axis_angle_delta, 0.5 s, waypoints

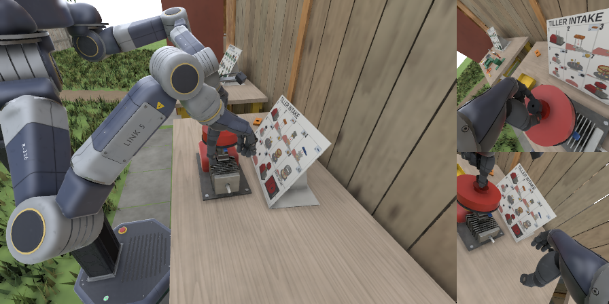R 467 -291 324, 0 0 -100, 91 42 0, 68, tips 15 5 124, 21 88 125, 4 88 125, -13 89 121, -28 91 109. L 506 10 285, 1 -1 -100, -44 -90 0, 16, tips 14 -25 124, 15 -68 125, 7 -44 64, -10 -41 57, -22 -41 52. Base. Camera 380 -688 606, 18 81 -56, 98 -21 1

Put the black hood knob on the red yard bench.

right position: 0.0 0.0 0.0; thumb: 0.0 0.0 0.0; index: 0.0 0.0 0.0; middle: 0.0 0.0 0.0; ring: 0.0 0.0 0.0; little: 0.0 0.0 0.0
left position: -0.1 0.0 0.1; rotation: 0.02 0.02 1.00 15.1; gripper: 0.1; thumb: 0.3 -1.6 -0.4; index: 0.2 1.5 -0.4; middle: 0.0 -0.1 -0.2; ring: 0.0 -0.1 -0.1; little: 0.0 0.0 0.0
base: 0.0 0.0 0.0
